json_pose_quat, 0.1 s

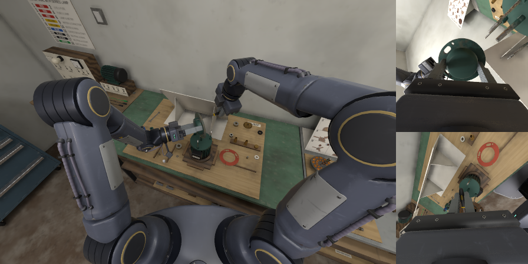R 494 -95 363, 27 13 -95, -90 -33 -30, 11. L 460 6 308, 34 -94 -1, 74 28 -61, 75. Base. Head 0 52. Camera 48 1 792, 62 0 -79, 0 -100 0
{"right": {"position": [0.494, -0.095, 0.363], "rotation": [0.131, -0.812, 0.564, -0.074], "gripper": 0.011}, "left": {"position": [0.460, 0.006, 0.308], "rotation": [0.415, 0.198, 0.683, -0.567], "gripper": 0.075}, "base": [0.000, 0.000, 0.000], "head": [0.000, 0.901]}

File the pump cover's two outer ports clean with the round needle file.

{"right": {"position": [0.497, -0.084, 0.365], "rotation": [0.130, -0.812, 0.565, -0.073], "gripper": 0.000}, "left": {"position": [0.460, 0.005, 0.310], "rotation": [0.396, 0.168, 0.688, -0.584], "gripper": 0.065}}
